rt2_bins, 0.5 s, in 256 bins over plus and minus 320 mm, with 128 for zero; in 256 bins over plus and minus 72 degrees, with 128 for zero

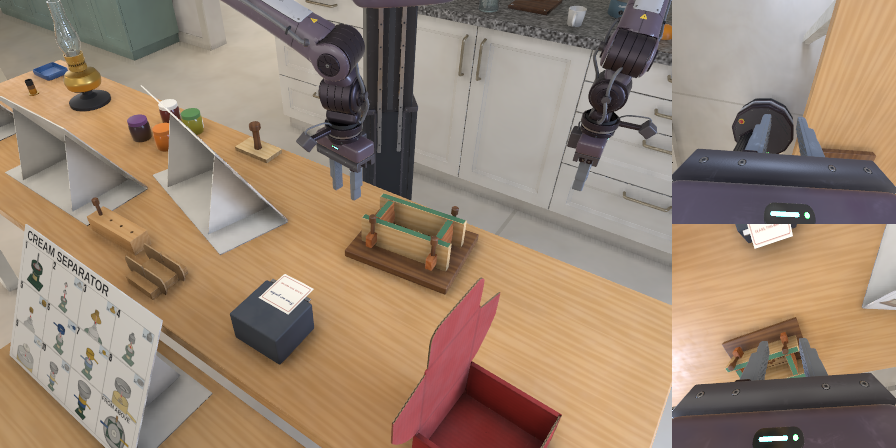R 445 -166 1025, 0 1 -100, -77 -64 -1, 40. L 407 341 971, -1 -1 -100, 81 -58 0, 34. Base. Camera 1306 -225 1666, -76 3 -65, 7 100 -4

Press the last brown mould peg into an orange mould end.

0 126 72 139 128 128 152 162 128 128 128 128 128 128 177 128 128 128
